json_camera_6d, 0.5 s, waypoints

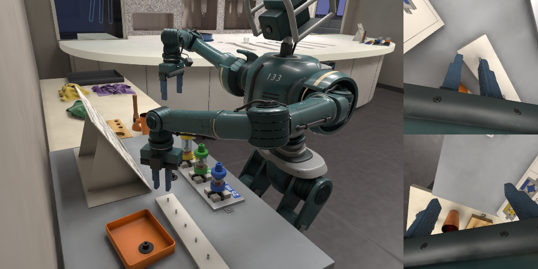R -115 -161 1132, -3 91 41, -44 36 -82, 100. L -116 150 856, -3 92 40, 96 13 -25, 25. Base. Camera 548, 3 -91 -41
{"right": {"position": [-0.115, -0.161, 1.132], "rotation": [0.896, 0.206, -0.393, -0.443, 0.358, -0.822], "gripper": 0.100}, "left": {"position": [-0.116, 0.150, 0.856], "rotation": [0.279, -0.378, 0.883, 0.960, 0.134, -0.246], "gripper": 0.025}, "base": [0.000, 0.000, 0.000]}

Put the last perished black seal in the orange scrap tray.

{"right": {"position": [-0.116, -0.161, 1.132], "rotation": [0.896, 0.206, -0.393, -0.443, 0.358, -0.822], "gripper": 0.100}, "left": {"position": [-0.102, 0.112, 0.988], "rotation": [0.061, -0.404, 0.913, 0.998, 0.053, -0.043], "gripper": 0.025}, "base": [0.000, 0.000, 0.000]}
